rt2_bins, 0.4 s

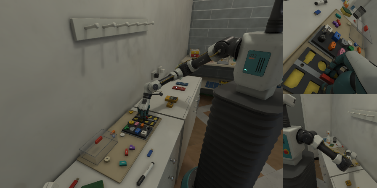R 368 -478 851, 0 0 -100, 87 49 0, 22, tips 15 28 125, 23 65 126, 6 65 125, -10 40 66, -22 39 60. Base. Camera 859 262 1487, -47 -76 -45, -84 54 -3

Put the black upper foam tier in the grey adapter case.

0 128 128 128 128 128 128 255 128 131 128 128 123 128 128 124 128 128 128 128 128 128 128 128 128 128
